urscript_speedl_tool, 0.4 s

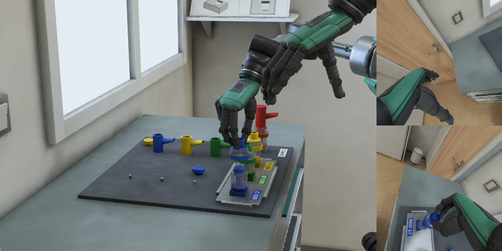R 109 403 1268, 0 100 -2, -74 -1 -68, 13, tips 15 32 124, 24 61 125, 6 59 125, -10 42 56, -22 42 51. L 184 217 925, 1 100 0, 99 -1 11, 96, tips 15 12 123, 21 -106 124, 4 -106 125, -13 -107 122, -28 -104 102. Base. Camera 553, 0 28 96, 100 2 0

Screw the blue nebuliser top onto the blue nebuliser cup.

speedl(in_tool([-0.003, -0.002, 0.061, -0.03, 0.02, 0.00]), a=5) # right
rq_move(255) # right
set_thumb([0.000, 0.000, 0.000]) # right
set_index([0.000, 0.000, 0.000]) # right
set_middle([0.000, 0.000, 0.000]) # right
set_ring([0.000, 0.000, 0.000]) # right
set_little([0.000, 0.000, 0.000]) # right
speedl(in_tool([0.000, 0.000, 0.000, 0.00, 0.00, 0.00]), a=5) # left
rq_move(0) # left
set_thumb([0.000, 0.000, 0.000]) # left
set_index([0.000, 0.000, 0.000]) # left
set_middle([0.000, 0.000, 0.000]) # left
set_ring([0.000, 0.000, 0.000]) # left
set_little([0.000, 0.000, 0.000]) # left
set_base([0.000, 0.000, 0.000])
